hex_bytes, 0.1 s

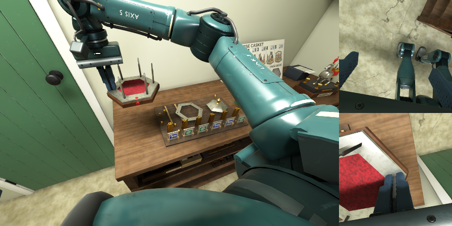R -190 212 353, 0 100 0, -95 0 -32, 5. L -364 252 27, -1 100 0, 87 1 49, 110. Base. Head -29 43. Camera 485, 0 69 73, 100 0 0

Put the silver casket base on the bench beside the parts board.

80A82D8AB800800800FF2800800800800800800000800800800800800
